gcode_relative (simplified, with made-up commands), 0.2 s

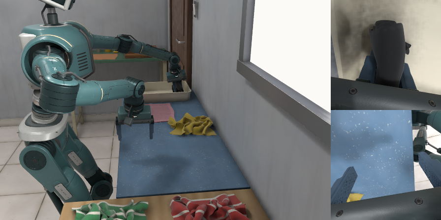R 315 -240 918, 0 26 -96, -100 2 1, 101. L 585 530 832, 15 18 -97, -99 3 -14, 24. Base. Camera 314 -1292 1428, 10 93 -37, 99 -11 -2

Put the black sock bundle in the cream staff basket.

T2 G91 G1 X-2.7 Y0.6 Z-1.1 A0.0 B0.0 C0.0 S41.3
